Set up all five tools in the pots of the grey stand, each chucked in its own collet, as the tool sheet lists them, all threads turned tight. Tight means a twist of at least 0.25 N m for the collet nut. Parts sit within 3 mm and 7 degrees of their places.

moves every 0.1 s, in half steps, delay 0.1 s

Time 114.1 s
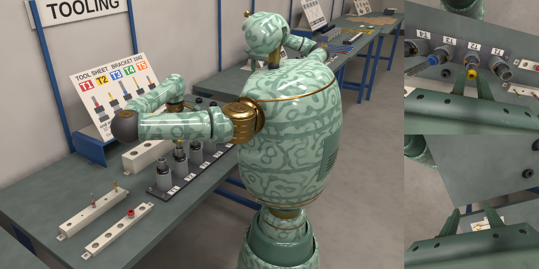C529 R567636646500600500423500564055e633605626 L470654519500600500441500420024e443603452

L502532500
L500526500
L500516500
L500506498
hold
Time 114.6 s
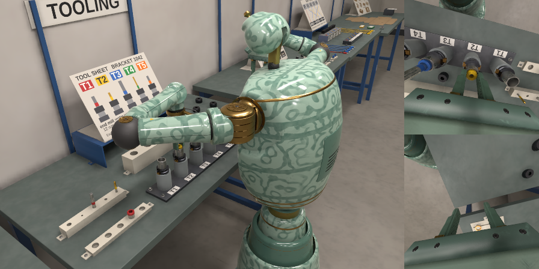C529 R567636646500600500423500564055e633605626 L470661519500600500441500420024e443608452

L500504500500500498500
hold
hold
L500504498500500500514
hold
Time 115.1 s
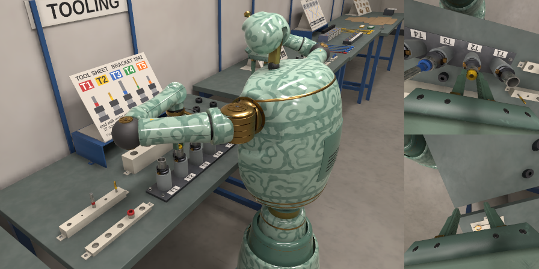C529 R567636646500600500423500564055e633605626 L470661519500600500441500420024e443608452

hold
hold
L500496500
L492480494
L475464485500500500488
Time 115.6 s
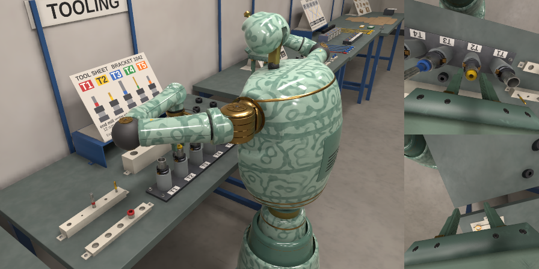C529 R567636646500600500423500564055e633605626 L470661519500600500440500420038e443608452

L444472467
L419490453
L407504447500502500500e518520433
L407508447500502502500
L405512446
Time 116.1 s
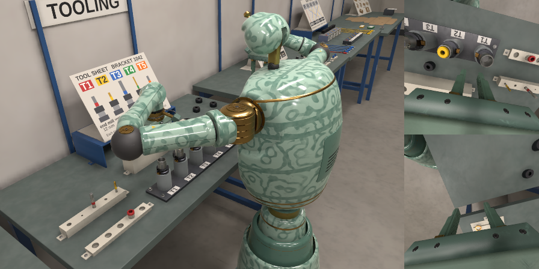C529 R567636646500600499423500564055e633605626 L451657508501600500440501420026e446608437

L407512445
L407516447498502502500
L405522448
L407528449
L415534453
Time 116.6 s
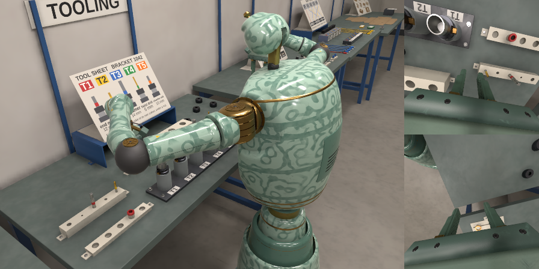C529 R567636646500600500423500564055e633605626 L423663492501600500439501421026e452612425

L440540465
L467540480
L485524491
hold
L502500500500502502500
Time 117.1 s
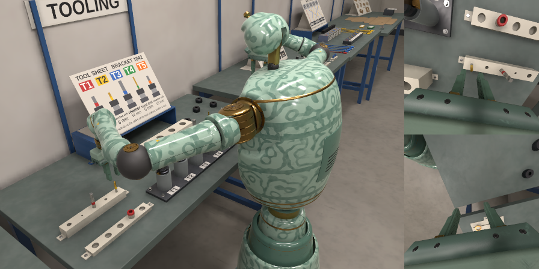C529 R567636646500600500423500564055e632605626 L414670486501600500439500421026e452614425

hold
hold
L498520502
L496540502
L498546502
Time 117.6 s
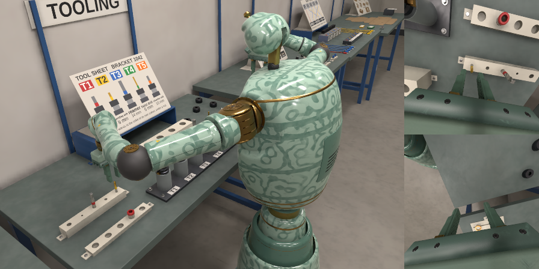C529 R567636646500600500423500564055e632605626 L413675487501600500438500421026e452616425

L500540500
L502522500
L502506500
hold
L500500500500500502474
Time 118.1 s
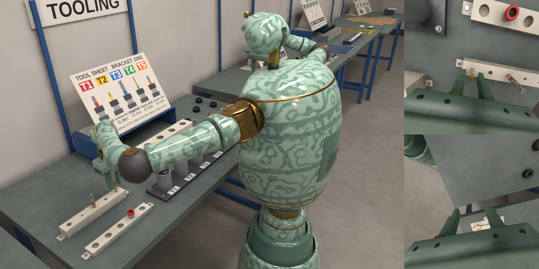C529 R567636646500600500423500564055e632605626 L413681487500600500438500421026e452618426

hold
hold
hold
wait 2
L500474498
L504448502
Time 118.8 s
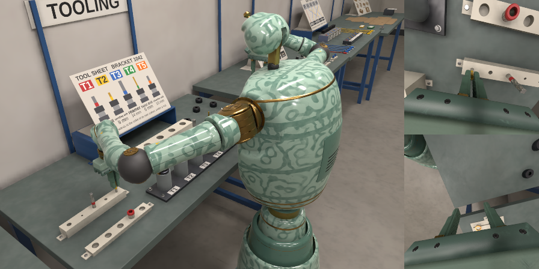C529 R567636646500600500423500564055e632605626 L413681487500600500438500421006e452618426

L525440513
L548442527
L568444536500500498500
L581448543
L585452547
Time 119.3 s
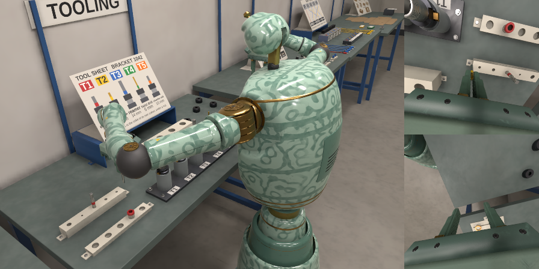C529 R567636646500600500423500564055e632605626 L422666492499600500438499421006e452613425

L587452547
L587454547
L587454547
L587454547500500496500
L587454549
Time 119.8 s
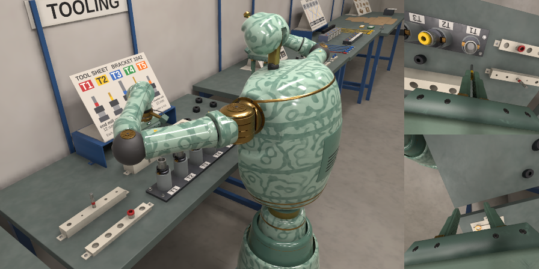C529 R567636646500600500423500564055e632605626 L445652505499600500438499421006e448607433

L587458549
L585464545
L566482536
L545500523
L523504511
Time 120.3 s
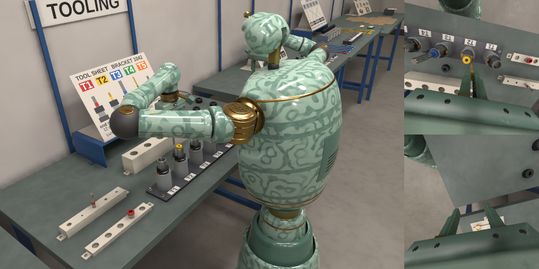C529 R567636646500600500423500564055e632605626 L467643518499600500438499421006e444598450

L508500504
hold
hold
L502508500
L502518498
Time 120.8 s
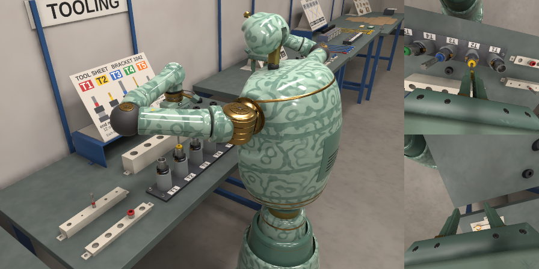C529 R567636646500600500423500564055e632605626 L470644520500600500438500421006e444598452

L500520498
L500520500
L502528500
L502538500
L500532500
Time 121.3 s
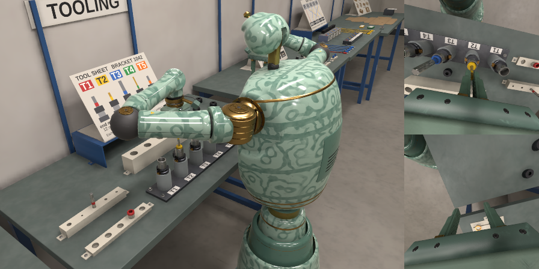C529 R567636646500600500423500564055e632605626 L470651520500600500438500421006e443603453

L502520500
L502510500
hold
hold
hold
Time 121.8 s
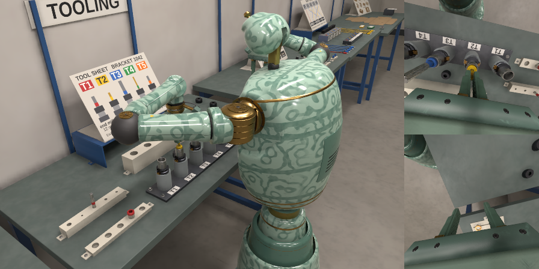C529 R567636646500600500423500564055e632605626 L470655520499600500438499421006e443604453

L500504498502500498519
hold
L500504500500500500500
hold
L502484500
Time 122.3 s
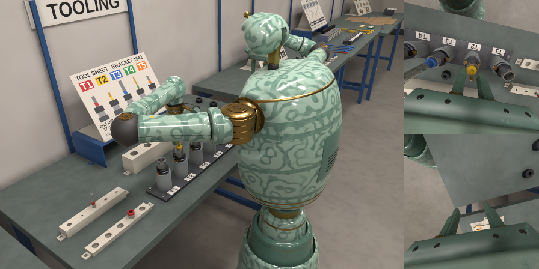C529 R567636646500600500423500564055e632605626 L470655520500600500438500421025e443605452

L500460498
L491452483
L475462457500498500500
L460484434500498500512
L451510421
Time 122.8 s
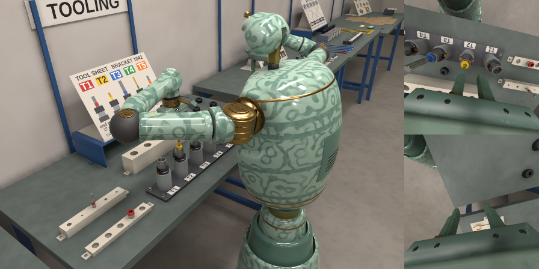C529 R567636646500600499423500564055e632605626 L466646513500600501439501421025e445600446

L449530417
L449536417498498502500
L449538417
L449540419
L449542419
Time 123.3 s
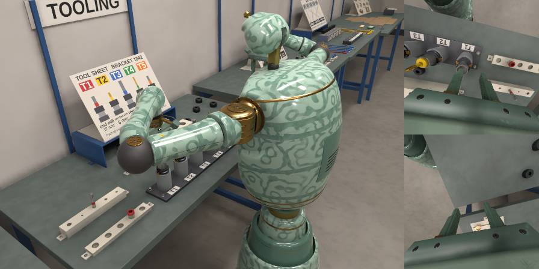C529 R567636646500600499423500564055e633605626 L451656488500600501440501420037e458607416

L449542419
L451544421
L451546421
L453550425500498502500
L456554428
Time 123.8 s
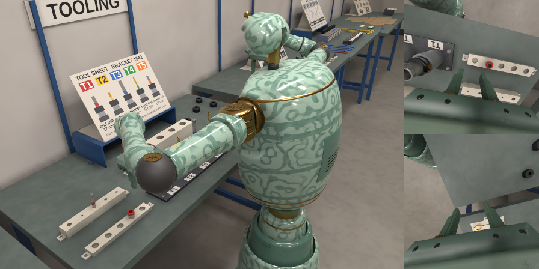C529 R567636646500600499423500564055e633605626 L438670466501600501440501420037e471608401

L465554442
L480548467
L491534485
L498514496
hold
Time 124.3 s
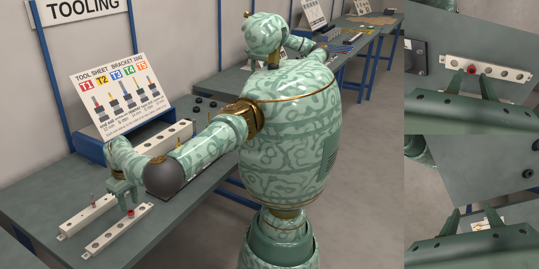C529 R567636646500600500423500564055e633605626 L432680457500600500440501420037e474608399

hold
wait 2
L500512502
L500526502498500500500
L500530500
L500524500
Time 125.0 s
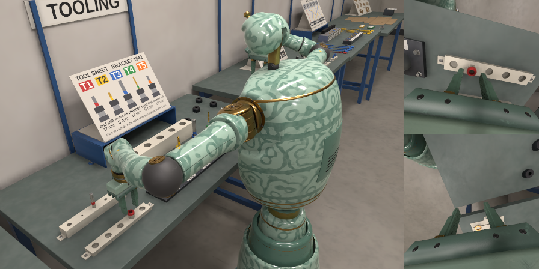C529 R567636646500600500423500564055e632605626 L432684457500600499441500420037e472609400

L502514500
hold
hold
L500498500500500500462
hold
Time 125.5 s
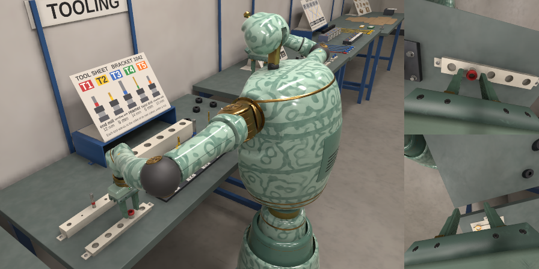C529 R567636646500600500423500564055e632605626 L432687457500600499441500420037e472609401

hold
hold
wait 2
L500476500
L502450502
L511434517
